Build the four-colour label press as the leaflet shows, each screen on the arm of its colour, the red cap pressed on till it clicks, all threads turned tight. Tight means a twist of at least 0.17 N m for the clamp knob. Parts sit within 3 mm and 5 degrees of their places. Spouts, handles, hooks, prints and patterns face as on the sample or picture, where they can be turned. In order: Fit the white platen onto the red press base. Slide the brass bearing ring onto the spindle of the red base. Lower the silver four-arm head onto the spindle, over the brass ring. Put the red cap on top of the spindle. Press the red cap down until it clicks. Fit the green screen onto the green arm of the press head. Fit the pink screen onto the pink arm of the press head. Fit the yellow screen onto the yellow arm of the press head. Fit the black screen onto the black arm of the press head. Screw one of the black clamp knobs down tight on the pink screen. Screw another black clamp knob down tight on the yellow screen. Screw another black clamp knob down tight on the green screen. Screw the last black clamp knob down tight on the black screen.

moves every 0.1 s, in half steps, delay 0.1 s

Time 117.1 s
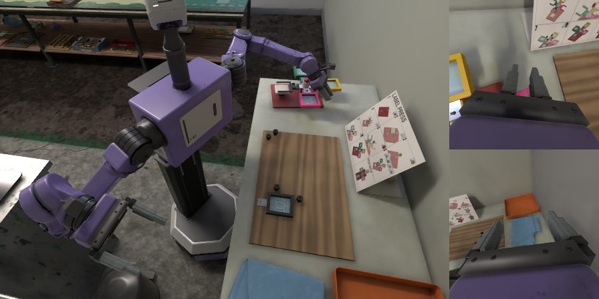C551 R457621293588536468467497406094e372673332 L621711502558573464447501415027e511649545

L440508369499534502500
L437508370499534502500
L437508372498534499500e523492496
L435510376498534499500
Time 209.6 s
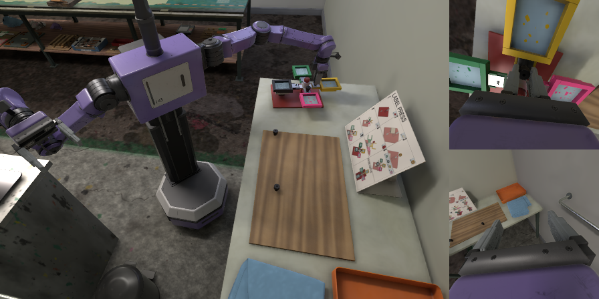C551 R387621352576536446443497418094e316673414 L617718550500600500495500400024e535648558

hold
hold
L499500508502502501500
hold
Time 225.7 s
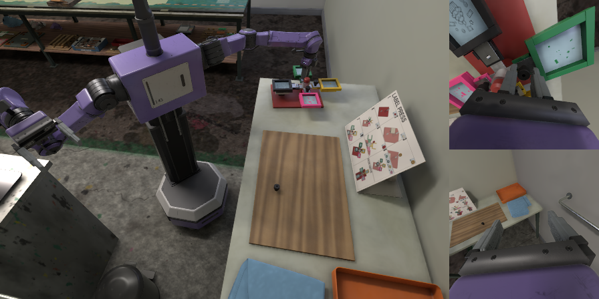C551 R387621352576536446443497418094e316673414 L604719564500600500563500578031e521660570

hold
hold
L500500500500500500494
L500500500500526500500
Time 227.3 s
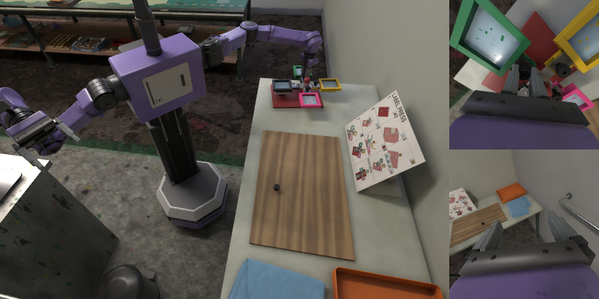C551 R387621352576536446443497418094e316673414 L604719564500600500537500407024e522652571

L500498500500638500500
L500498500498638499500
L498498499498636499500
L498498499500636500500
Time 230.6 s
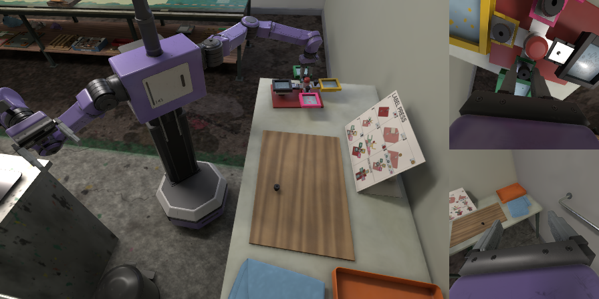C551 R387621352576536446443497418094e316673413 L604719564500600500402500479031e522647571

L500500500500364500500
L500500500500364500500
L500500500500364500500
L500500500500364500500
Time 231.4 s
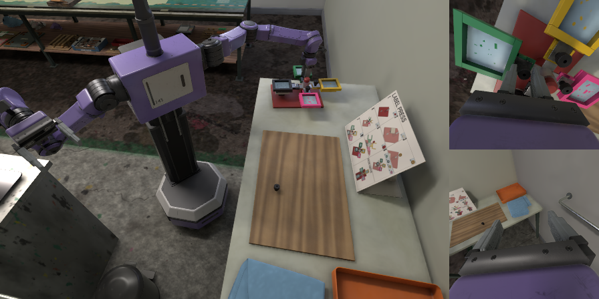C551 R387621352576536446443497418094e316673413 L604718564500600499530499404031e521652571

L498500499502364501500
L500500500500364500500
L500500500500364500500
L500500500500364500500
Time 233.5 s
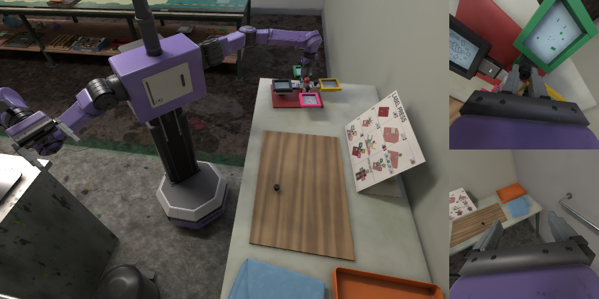C551 R387621352576536446443497418094e316673414 L604718564500600500594500535024e520657571

L498500499502636501500
L498500499502636501500
L500500500500636500500
L500500500500636500500
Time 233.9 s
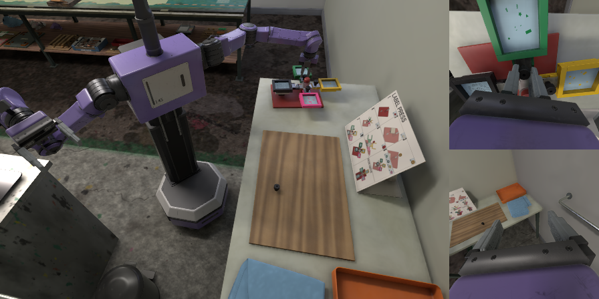C551 R387621352576536446443497418094e316673414 L604718564500600500589500455024e521654571

L500500500500636500500
L500500500500636500500
L500500500500636500500
L500500500500636500500
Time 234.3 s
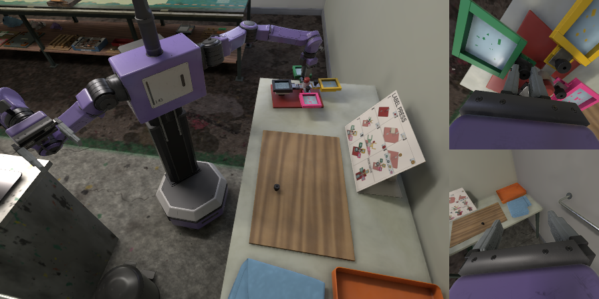C551 R387621352576536446443497418094e316673414 L604718564500600500527500404024e521652571

L500498500500636500500
L500498500500636500500
L500498500500638500500
L499498502500638500500
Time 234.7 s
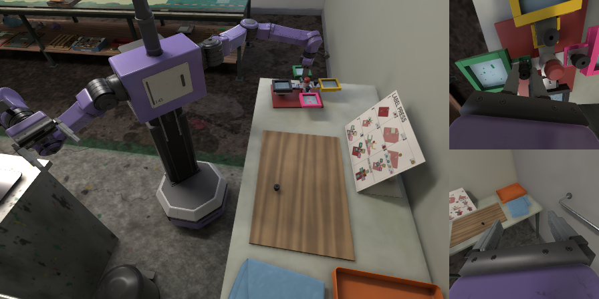C551 R387621352576536446443497418094e316673414 L604719564500600500447500415024e522650571

L499498502500636500500
L499498502500636500500e503482499
L500498500500636500500
L500498500500636500500
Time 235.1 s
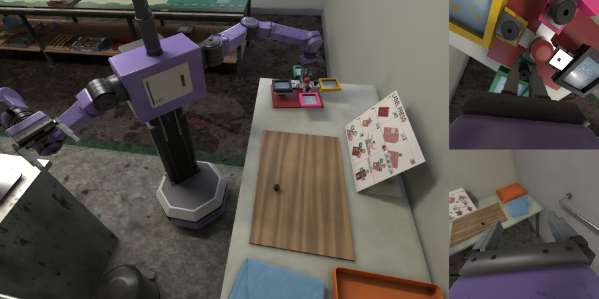C551 R387621352576536446443497418094e316673414 L604719564500600500402500482024e522647571

L499498502500636500500
L499498502500636500500
L499498502500630500500
L499498502500590500500
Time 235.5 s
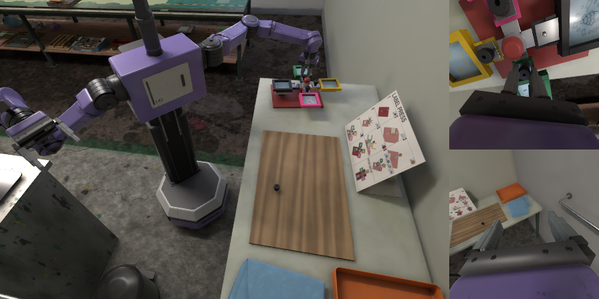C551 R387621352576536446443497418094e316673414 L604719564500600500420500560024e522645570

L500498500500546500500
hold
hold
hold
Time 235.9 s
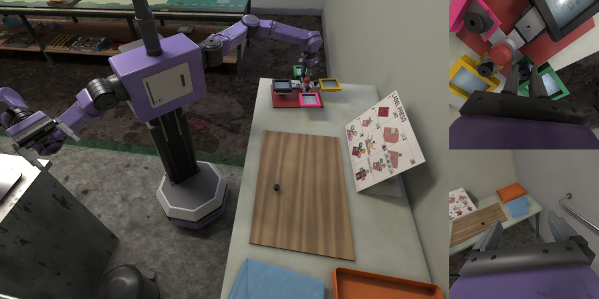C551 R387621352576536446443497418094e316673414 L604719564499600500441500581024e523645570

L497498501501500498510
L497498501501500498507
hold
hold
L501500498500492500500
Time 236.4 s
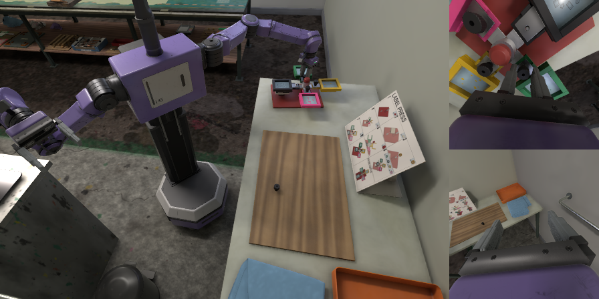C551 R387621352576536446443497418094e316673414 L604718564500600500441500581031e522645571

L501500498499454502500
L501500498499410502500
L500500500500378500500
L500500500500366500500e497504501
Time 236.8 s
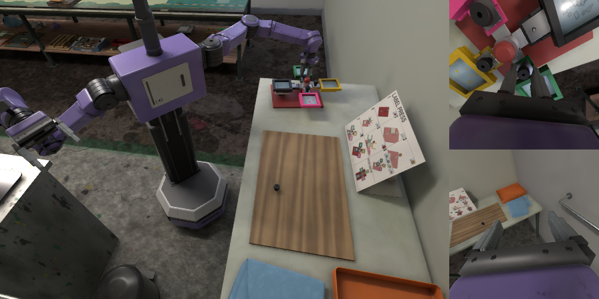C551 R387621352576536446443497418094e316673414 L604718564500600500424500565031e522645570

L499500502500362500500
L500500500500362500500
L500500500500362500500
L500500500500362500500
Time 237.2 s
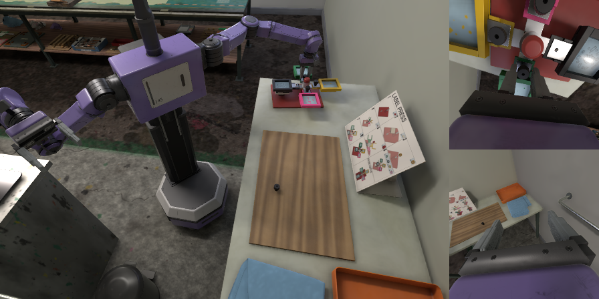C551 R387621352576536446443497418094e316673414 L604718564500600500401500489031e522647571

L500500500500362500500
L500500500500362500500
L500500500500362500500
L500500500500362500500e497510501
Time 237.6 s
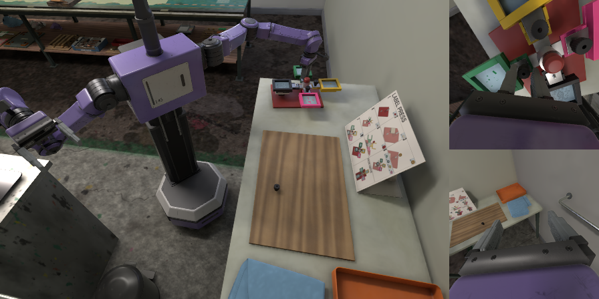C551 R387621352576536446443497418094e316673414 L604718564500600500442499418031e522649571

L500500500500362500500
L500500500502362501500
L500500500502364501500
L500500500500364500500
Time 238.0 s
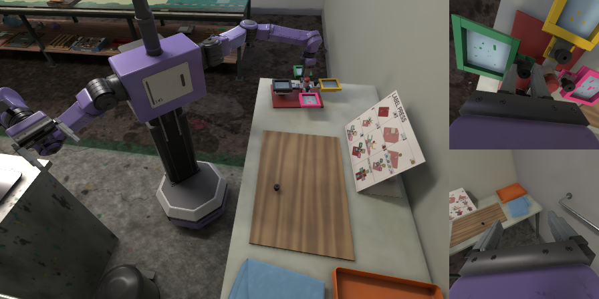C551 R387621352576536446443497418094e316673414 L604718564500600500522500402031e521651571

L500500500500362500500
L500500500500362500500
L500500500500362500500e498512499
L500502500500362500500
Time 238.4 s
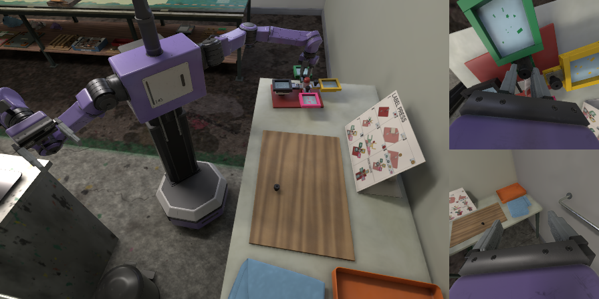C551 R387621352576536446443497418094e316673414 L604718564500600500587500451031e521654571

L500500500500362500500
L498500499500362500500
L498500499500364500500
L500500500500364500500
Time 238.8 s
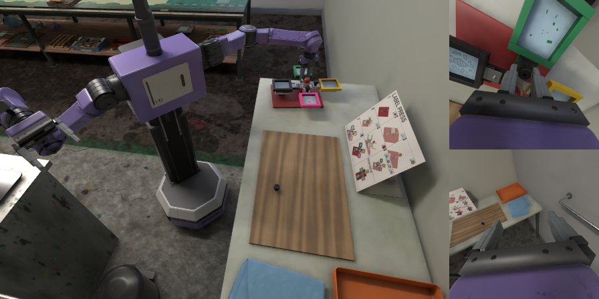C551 R387621352576536446443497418094e316673414 L604719564500600500595500532031e520657571

L500500500500362500500
L500500500500362500500
L500500500500362500500
L500500500500370500500
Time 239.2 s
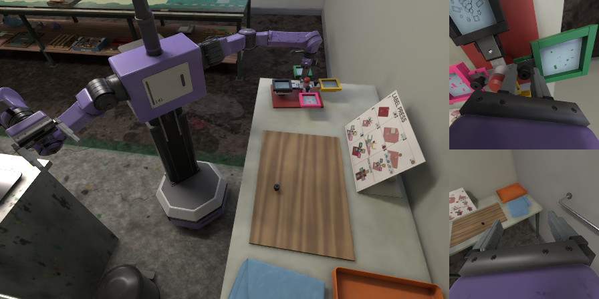C551 R387621352576536446443497418094e316673414 L604719564500600500540500592031e520661570

L500500500500408500500
Le503502499
hold
L500500500500498500489
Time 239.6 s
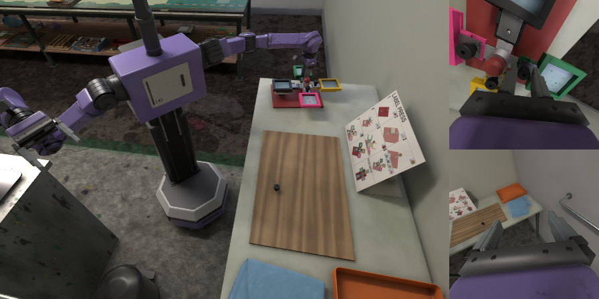C551 R387621352576536446443497418094e316673414 L604719564500600500481500598031e520664569

hold
hold
hold
L500500500500508500494
L500500500500548500500
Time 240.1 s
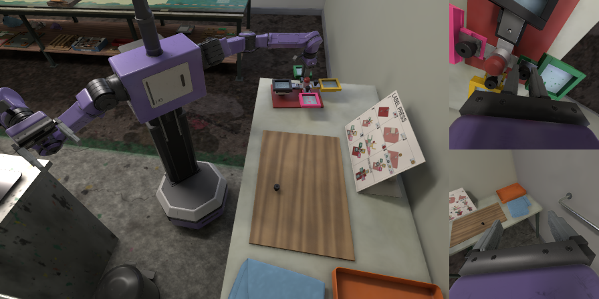C551 R387621352576536446443497418094e316673414 L604719564500600500480500598024e520663569

L498500499500592500500
L498500499500624500500
L498500499500634500500
L498500499500636500500
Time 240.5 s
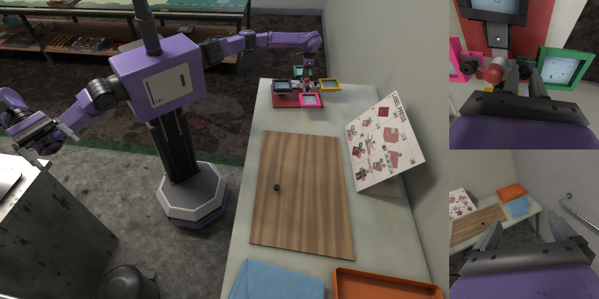C551 R387621352576536446443497418094e316673414 L604719564500600500523500597024e520662570

L498500499500638500500
L498500499500638500500
L498500499500638500500
L498500499502638501500
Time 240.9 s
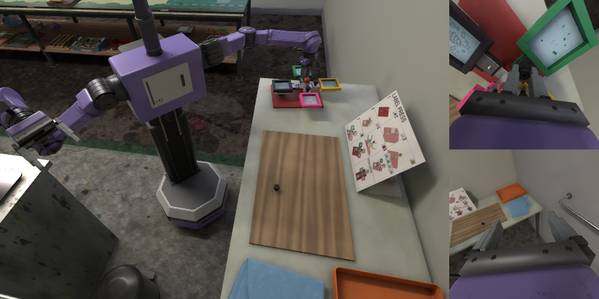C551 R387621352576536446443497418094e316673414 L604719564500600500588500548024e520658571

L498500499502638501500
L500500500500638500500
L498500499500638500500
L498500499500638500500
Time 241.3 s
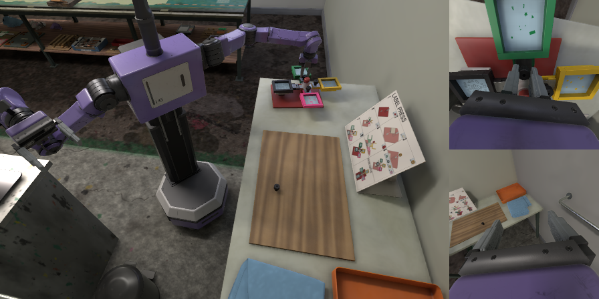C551 R387621352576536446443497418094e316673414 L604719564500600500594500467024e520655571

L498500499500638500500
L500500500500636500500
L500500500500636500500e504478500
L500500500500638500500
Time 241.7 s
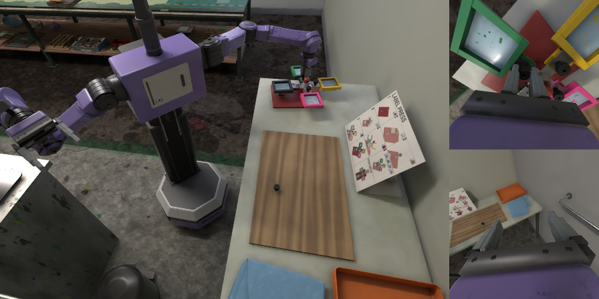C551 R387621352576536446443497418094e316673414 L603719564500600500539500408024e521652571

L497500501500638500500
L497500501500638500500
L497498501500630500500
L499498502500590500500
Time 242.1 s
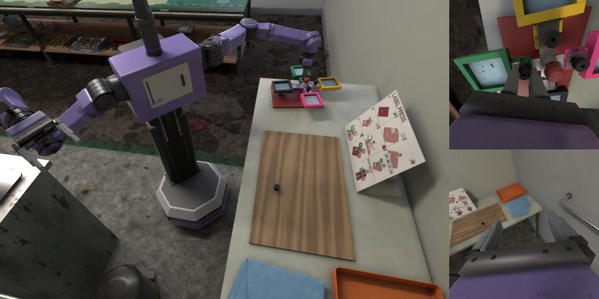C551 R387621352576536446443497418094e316673414 L603719563500600500458500409024e521649571

L499498502500546500500
hold
hold
hold
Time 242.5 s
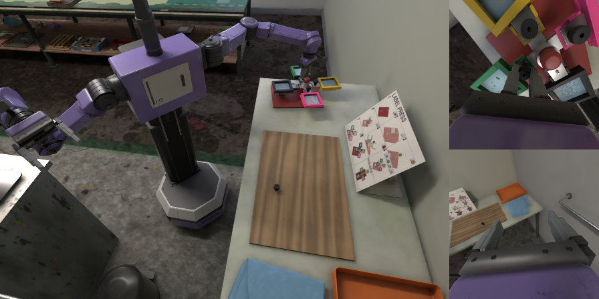C551 R387621352576536446443497418094e316673414 L603719563500600500426500433024e521648571

L499498502500546500490
L499498502500586500500
L499498502500582500500
hold
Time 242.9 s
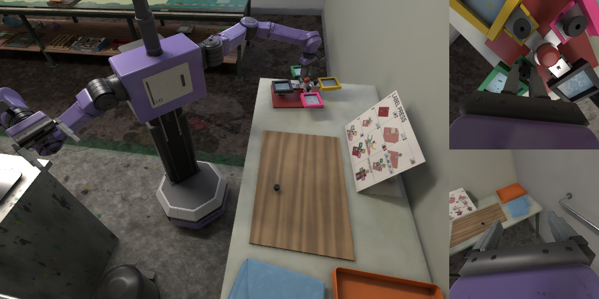C551 R387621352576536446443497418094e316673414 L603719563500600500413500451024e521647571

L499498502500514500500
L497498501
hold
hold
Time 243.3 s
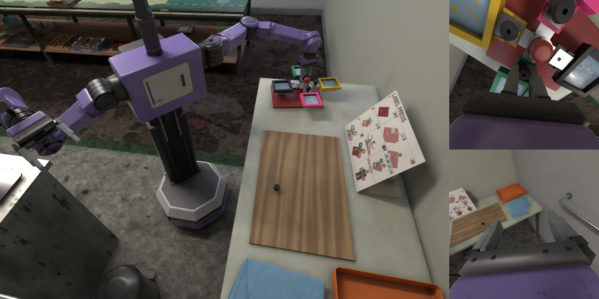C551 R387621352576536446443497418094e316673414 L603719564500600500405500469024e521647571

hold
L497498501500546500500
L497498501500586500500
L498498499500582500500
L498498499500546500500
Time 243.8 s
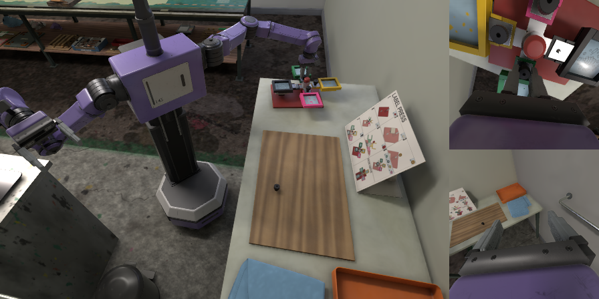C551 R387621352576536446443497418094e316673414 L603719564500600500400500498024e521647571

hold
hold
hold
L496498499500540500500
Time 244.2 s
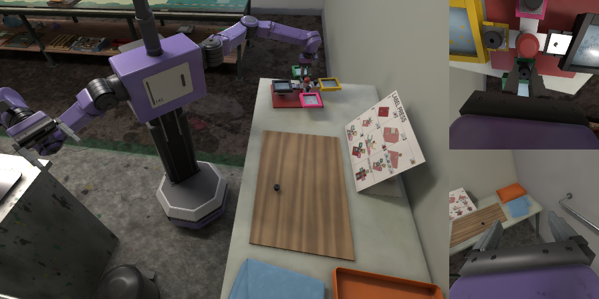C551 R387621352576536446443497418094e316673414 L604719564500600500400500510023e521646571

L496498499500570500500
L497498497500568500500
L495498496
hold
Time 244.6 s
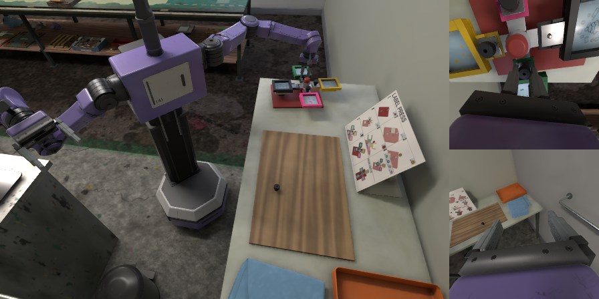C551 R387621352576536446443497418094e316673414 L604719564501600500408501540024e521646571

hold
hold
L494498498499502502511
hold
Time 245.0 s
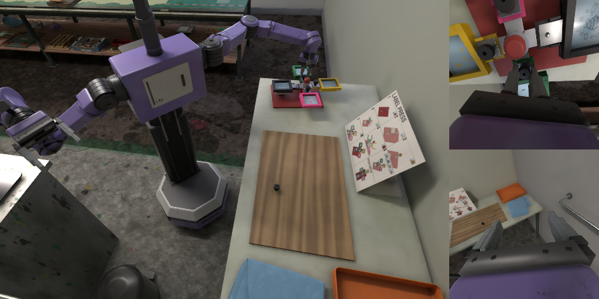C551 R387621352576536446443497418094e316673414 L604719564501600500409501542026e521646571

hold
hold
hold
hold
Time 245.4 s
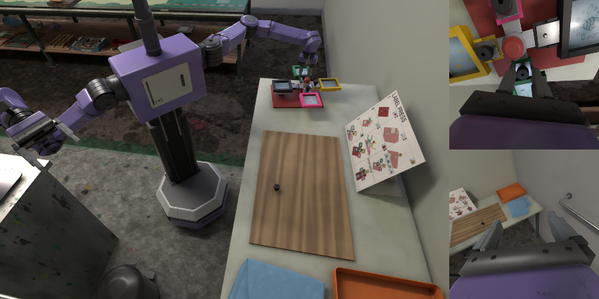C551 R387621352576536446443497418094e316673414 L603719564500600500410500543035e521646571

L500500500
hold
hold
hold
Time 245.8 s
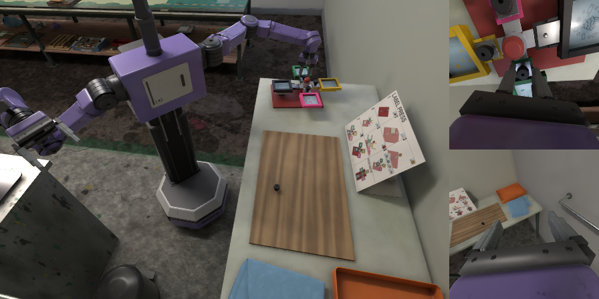C551 R387621352576536446443497418094e316673414 L603719564500600500410500543035e522646571

hold
hold
L500502500
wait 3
L501472498
L498444495500498500500
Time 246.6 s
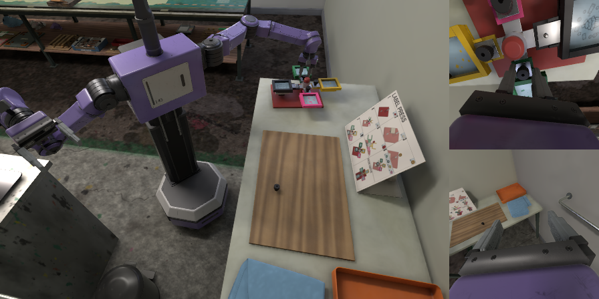C551 R387621352576536446443497418094e316673414 L603719564500600500410500543035e522646571

L490418475500492500500e486470510
L481412448500482500500
L470418419502472501500
L462434396502464501500
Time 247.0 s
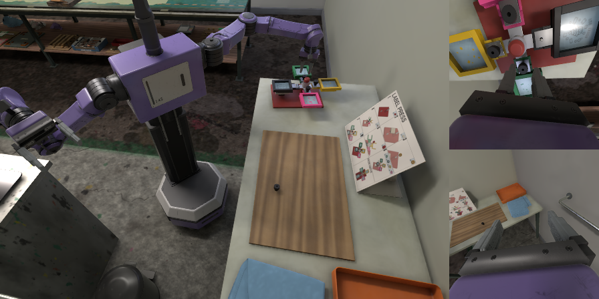C551 R387620352576536446443497418094e316673414 L602707560500600500408500539035e519642573

L458450382500460500500
L457462375500458500504
L455470374499458502500
L454476372499456502500
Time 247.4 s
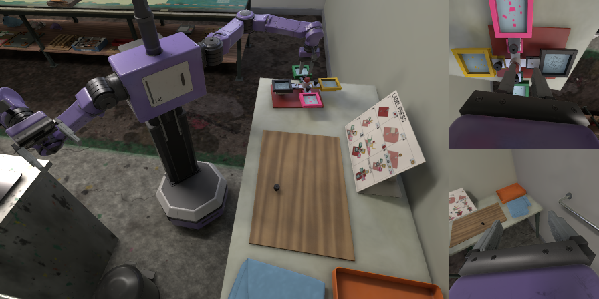C551 R387621352576536446443497418094e316673414 L595697541501600500401500517039e518640574

L454482372499456502500
L454486370498456499500
L454488372498456499500
L454490372498456499500
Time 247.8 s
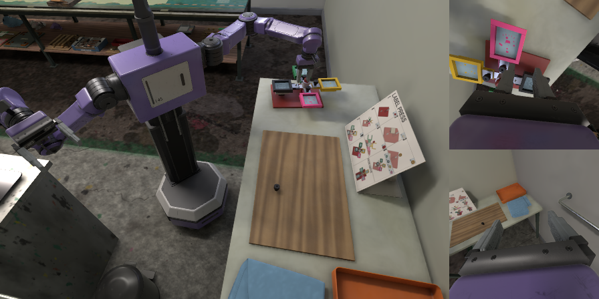C551 R387621352576536446443497418094e316673414 L587693518500600501400500490039e522642571

L454494372499456502500
L454498372499456502500
L454500370499456502500
L454502372500456500500
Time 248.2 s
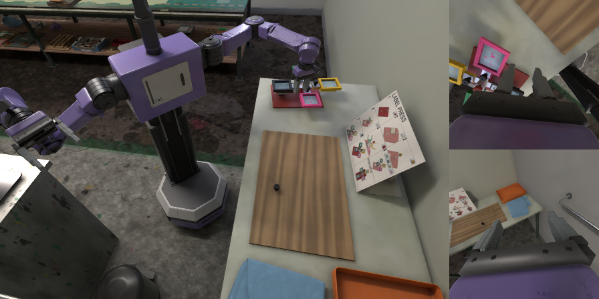C551 R387621352576536446443497418094e316673414 L579692496500600500407500464039e530644563

L454504372500456500500
L452506371498456499500
L454510372498456499500e548500411
L454512372498456499500e546504404
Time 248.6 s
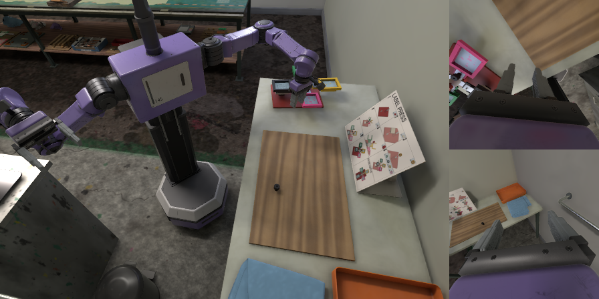C551 R387621352576536446443497418094e316673414 L571693473500600501419500441039e540643550

Re500502496 L454516372500456500500e540510398
L454518372498456499500
L454522372497456501500
L455526374498456499500
